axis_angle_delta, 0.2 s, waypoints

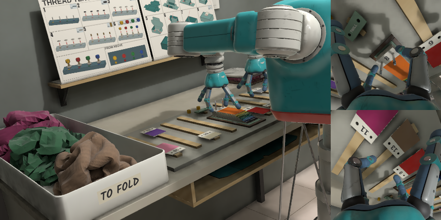R 356 -216 71, 0 -1 -100, 20 98 -1, 58, tips 0 -36 123, 97 0 108, 0 35 124, -92 0 112. L 439 -67 52, 0 -1 -100, -20 -98 1, 58, tips 0 36 123, 95 0 109, 0 -35 123, -94 0 111. Base. Camera -318 1101 456, 63 -73 -27, -77 -62 -13

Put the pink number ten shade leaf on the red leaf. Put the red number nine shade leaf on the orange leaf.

right position: 0.0 0.0 0.0; gripper: 5.8; thumb: 0.0 0.0 0.0; index: 0.0 0.0 0.0; middle: 0.0 0.0 0.0; ring: -0.4 0.0 -0.4
left position: 0.0 0.0 0.0; gripper: 5.7; thumb: 0.0 -0.1 0.0; index: 0.1 0.0 -0.1; middle: 0.0 0.0 0.0; ring: -0.1 0.0 -0.2
base: 0.0 0.0 0.0
